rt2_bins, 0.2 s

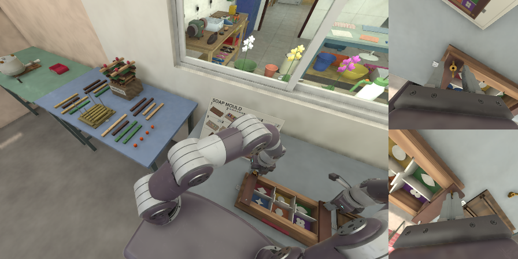R 423 -427 105, -1 1 -100, 85 -53 -1, 3. L 425 -98 109, 0 0 -100, 33 -94 0, 43. Base. Camera 9 33 839, 55 30 -78, 47 -88 0

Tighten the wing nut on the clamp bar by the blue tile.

0 128 128 128 128 128 128 255 128 128 128 128 128 128 136 128 128 128
